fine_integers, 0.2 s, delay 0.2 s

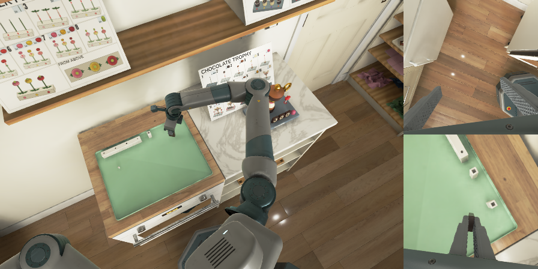R 569 -397 968, 17 7 -98, 34 -94 -1, 11. L 559 554 1072, 0 0 -100, 0 -100 0, 128. Base. Camera 119 8 2063, 25 -38 -89, -85 -52 -2
56863,-39723,96827,-30434,-5332,-2749,1092,55915,55367,107180,-31410,9,28,12800,0,0,0

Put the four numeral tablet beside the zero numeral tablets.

51575,-44015,97550,-30966,-39,-2927,754,55934,55380,107161,-31412,10,15,12800,6,1,2
